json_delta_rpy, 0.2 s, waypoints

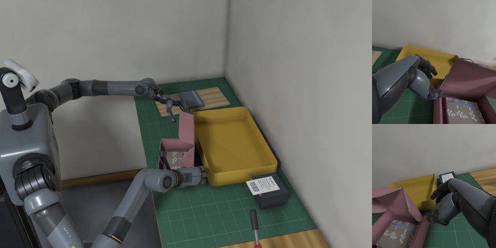R 606 -141 921, 27 74 -62, 94 -34 0, 39, tips 16 19 123, 26 75 125, 6 75 125, -15 75 121. L 666 206 921, 3 -79 -61, -100 -4 1, 40, tips 16 -19 124, 26 -76 125, 6 -75 125, -15 -75 121. Base. Camera 266 -1124 1912, 25 77 -59, 95 -31 0

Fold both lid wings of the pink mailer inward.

{"right": {"position": {"x": 21.1, "y": -11.1, "z": 0.8}, "rotation": {"roll": 0.0, "pitch": 0.1, "yaw": 6.0}, "thumb": {"thumb_x": 0.1, "thumb_y": 0.1, "thumb_z": 0.0}, "index": {"index_x": 0.1, "index_y": 0.8, "index_z": -0.2}, "middle": {"middle_x": 0.0, "middle_y": -0.4, "middle_z": -0.1}, "ring": {"ring_x": 0.3, "ring_y": -0.3, "ring_z": 0.0}}, "left": {"position": {"x": 20.9, "y": 2.8, "z": 0.6}, "rotation": {"roll": 0.0, "pitch": 0.0, "yaw": -6.5}, "grip": 0.42, "thumb": {"thumb_x": 0.1, "thumb_y": -0.3, "thumb_z": 0.1}, "index": {"index_x": 0.2, "index_y": 0.2, "index_z": 0.0}, "middle": {"middle_x": 0.0, "middle_y": 0.7, "middle_z": 0.0}, "ring": {"ring_x": 0.4, "ring_y": -0.1, "ring_z": 0.0}}}
